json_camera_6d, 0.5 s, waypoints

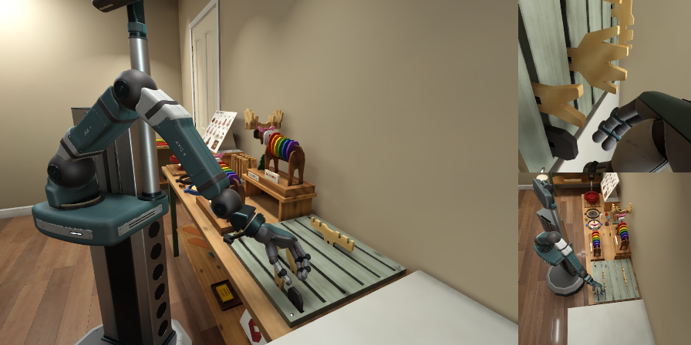R 84 244 584, 34 81 -47, 88 -10 47, 24, tips 15 27 125, 24 66 126, 7 67 125. Base. Camera 1254, 3 -96 -26
{"arm": {"position": [0.084, 0.244, 0.584], "rotation": [-0.336, 0.572, 0.749, 0.879, -0.096, 0.467], "gripper": 0.024, "thumb": [0.015, 0.027, 0.125], "index": [0.024, 0.066, 0.126], "middle": [0.007, 0.067, 0.125]}, "base": [0.000, 0.000, 0.000]}

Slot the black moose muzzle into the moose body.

{"arm": {"position": [0.083, 0.284, 0.597], "rotation": [-0.337, 0.570, 0.749, 0.878, -0.097, 0.469], "gripper": 0.024, "thumb": [0.015, 0.027, 0.125], "index": [0.024, 0.066, 0.126], "middle": [0.007, 0.067, 0.125]}, "base": [0.000, 0.000, 0.000]}
